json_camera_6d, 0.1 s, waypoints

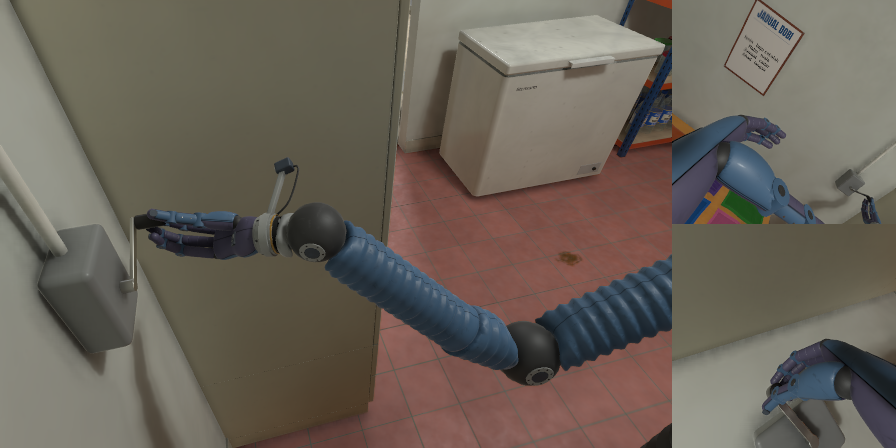R -261 -7 624, -91 -18 -37, -41 32 85, 23, tips 14 23 145, 23 58 142, 6 63 143, -10 53 138. L 332 205 101, -73 -29 61, 66 -54 52, 116, tips 15 27 139, 23 -111 142, 6 -111 142, -11 -111 137. Camera 1662, -2 -74 -68
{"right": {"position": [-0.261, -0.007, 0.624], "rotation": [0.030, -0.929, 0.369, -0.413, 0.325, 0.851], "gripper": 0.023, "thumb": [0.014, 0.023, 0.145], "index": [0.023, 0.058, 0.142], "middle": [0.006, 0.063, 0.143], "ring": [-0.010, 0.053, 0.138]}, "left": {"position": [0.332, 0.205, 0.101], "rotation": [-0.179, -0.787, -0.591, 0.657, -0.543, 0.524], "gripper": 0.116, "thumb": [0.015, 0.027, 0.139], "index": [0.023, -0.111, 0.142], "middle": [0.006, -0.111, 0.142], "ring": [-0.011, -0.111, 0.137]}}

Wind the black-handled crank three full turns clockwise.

{"right": {"position": [-0.253, -0.021, 0.556], "rotation": [0.137, -0.963, -0.234, -0.538, -0.270, 0.798], "gripper": 0.005, "thumb": [0.019, 0.067, 0.139], "index": [0.020, 0.034, 0.131], "middle": [0.006, 0.043, 0.135], "ring": [-0.010, 0.053, 0.138]}, "left": {"position": [0.332, 0.205, 0.101], "rotation": [-0.178, -0.787, -0.590, 0.656, -0.542, 0.525], "gripper": 0.116, "thumb": [0.015, 0.027, 0.139], "index": [0.023, -0.111, 0.142], "middle": [0.006, -0.111, 0.142], "ring": [-0.011, -0.111, 0.137]}}
